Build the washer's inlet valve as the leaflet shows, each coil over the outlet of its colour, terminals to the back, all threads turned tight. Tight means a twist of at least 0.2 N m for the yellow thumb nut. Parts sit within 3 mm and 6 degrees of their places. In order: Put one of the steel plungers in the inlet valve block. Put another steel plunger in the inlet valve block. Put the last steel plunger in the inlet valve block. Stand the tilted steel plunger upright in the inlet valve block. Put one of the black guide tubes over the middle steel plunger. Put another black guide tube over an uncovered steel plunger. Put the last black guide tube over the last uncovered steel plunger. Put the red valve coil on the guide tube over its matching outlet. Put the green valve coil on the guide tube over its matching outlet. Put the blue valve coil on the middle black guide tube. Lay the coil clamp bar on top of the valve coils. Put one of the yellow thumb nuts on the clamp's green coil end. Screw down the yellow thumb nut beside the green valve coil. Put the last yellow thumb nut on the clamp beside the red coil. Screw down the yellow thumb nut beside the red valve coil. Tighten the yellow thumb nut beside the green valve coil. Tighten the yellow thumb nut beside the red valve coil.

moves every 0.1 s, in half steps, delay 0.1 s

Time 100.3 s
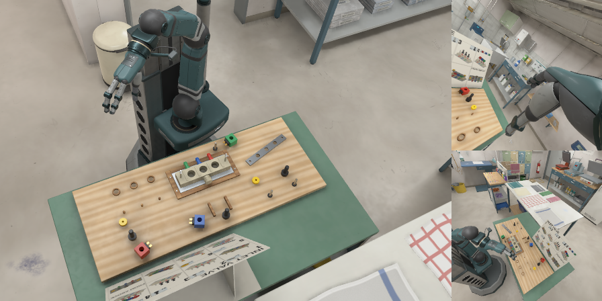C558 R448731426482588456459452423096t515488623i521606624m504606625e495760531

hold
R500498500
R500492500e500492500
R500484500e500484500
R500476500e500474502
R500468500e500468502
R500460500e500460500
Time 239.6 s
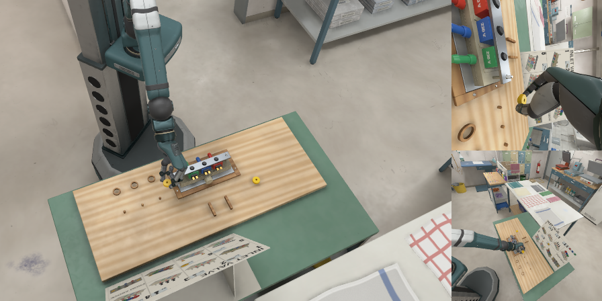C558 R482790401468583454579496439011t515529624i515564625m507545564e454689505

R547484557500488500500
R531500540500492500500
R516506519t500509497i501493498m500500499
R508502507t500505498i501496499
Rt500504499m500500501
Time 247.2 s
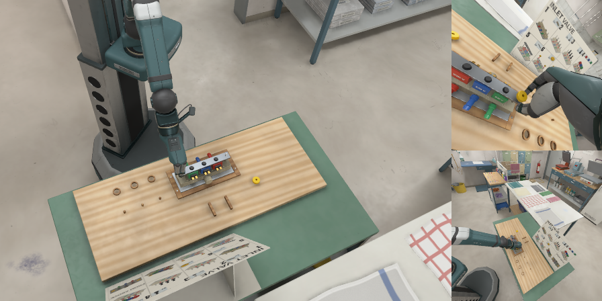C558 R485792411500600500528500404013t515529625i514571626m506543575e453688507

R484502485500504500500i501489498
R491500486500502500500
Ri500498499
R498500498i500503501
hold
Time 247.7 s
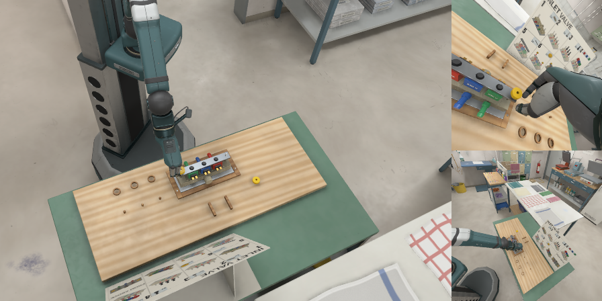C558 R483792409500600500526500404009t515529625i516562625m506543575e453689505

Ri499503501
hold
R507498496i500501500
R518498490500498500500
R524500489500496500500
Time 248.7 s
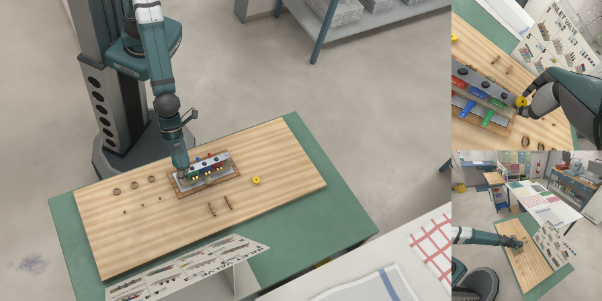C558 R490792408500600501531501405017t511522625i516564626m506543575e455690503

R522500497500496500500t507509499
R515500505t505512498
R503500516t502511498
R489500523
R480500519500502500500t498499500
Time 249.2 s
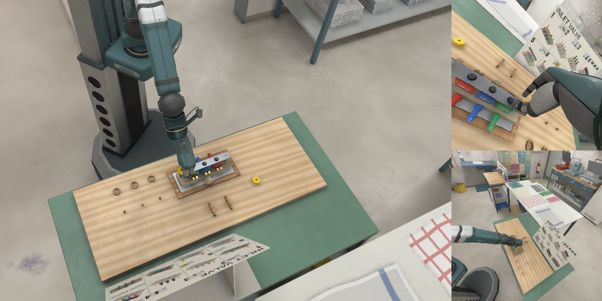C558 R492792410500600500533500405006t518533624i516564626m506543575e456689505

R477500507500504500500t497496501
R477500499500504500500
R475500497500504500500i499499499
R471500500500506500500i499496499
R470502505
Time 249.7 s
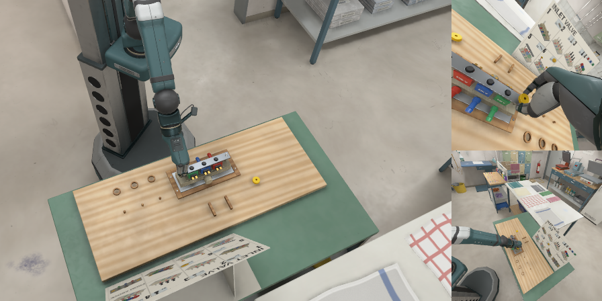C558 R487792411500600500529500404013t515529625i515571626m506543575e454688506

R476502503500504500500i500492499
R484500493i501490498
R496500482i501491498
R511500477i501493498
R521500483500498500500i499500500
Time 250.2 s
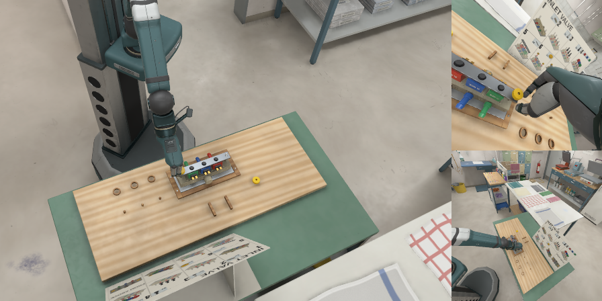C558 R485792408500600500527500404008t515529625i516561624m506543575e454689505

R523500493500496500500i500503501
R521500502500496500500i500504501
R523500503500496500500
R527500500500496500500t505504499
R527500494500496500500t506506499
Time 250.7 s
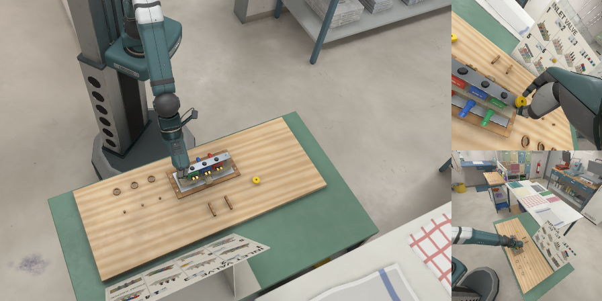C558 R490792408500600501531501405016t511523625i516564625m506543575e455690503

R521500495500496500500t506509498
R515500505t504511498
R503500516t502511498
R489500523
R478500519500502500500t498500500
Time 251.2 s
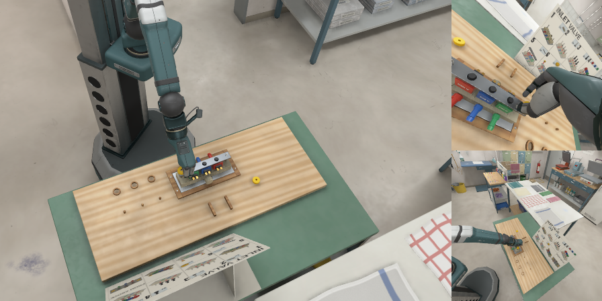C558 R492792410500600500533501406006t518533623i516564625m506543575e456689505

R477500507500504500500t497497501
R477500499500504500500t497496501i499500500
R475500497500506500500
R471500500i499496499
R473502506500504500500t500499500i500493499
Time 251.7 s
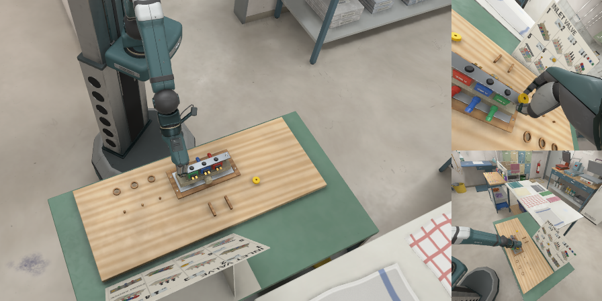C558 R487792411500600500529500404013t515529624i515571626m506543575e454688506

R476502503500504500500i500491499
R484500493i501490498
R496500482i501491498
R511502477
R520500481500498500500i500501500
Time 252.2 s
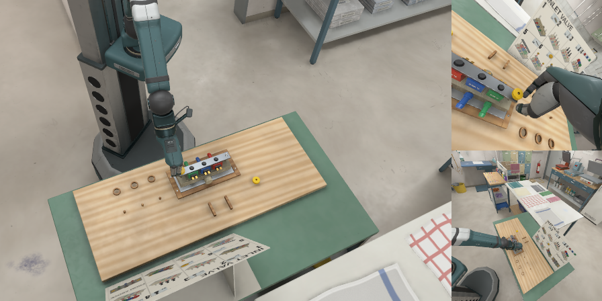C558 R485792408500600500527500404008t515529624i516561624m506543575e453689505

R523500493500496500500i499503501
R523500501500496500500i500504501
R523500503500496500500t503502500
R527500500500496500500t505504500
R528500496500496500500t506507499
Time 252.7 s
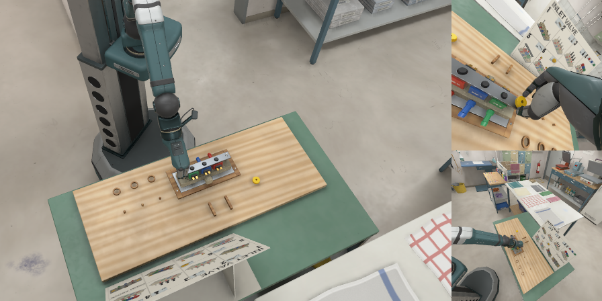C558 R490792408500600501531501405017t511522625i516564625m506543575e455690503

R524500497500496500500t506509499
R515500505t504512498
R502500516t502511498
R487500523
R480500519500502500500t498499500
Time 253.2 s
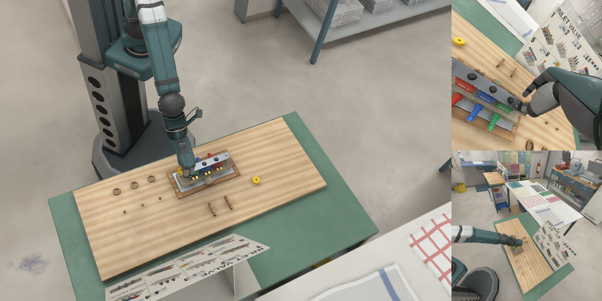C558 R492792410500600500533500405006t518533623i516565625m506543575e456689505

R479500507500504500500t497496501
R477500499500504500500
R474500495500506500500i499498500
R471500500i499496499
R471502506500504500500t500499500i499494499
